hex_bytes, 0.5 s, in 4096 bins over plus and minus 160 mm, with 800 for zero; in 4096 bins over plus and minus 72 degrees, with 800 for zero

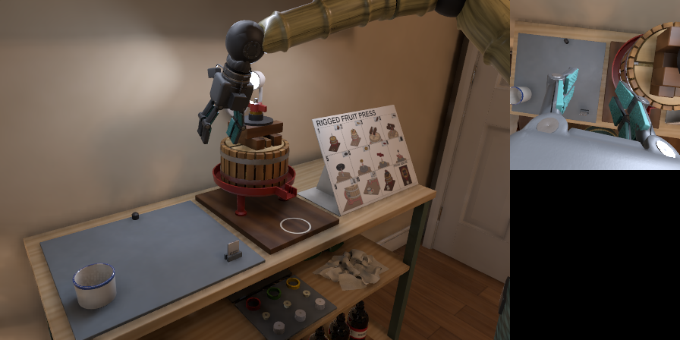R -82 256 869, -28 93 24, 87 14 47, 66. Camera 1274, 1 37 93, 100 -3 0

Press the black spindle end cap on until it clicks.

96F449C7B8739766DD629
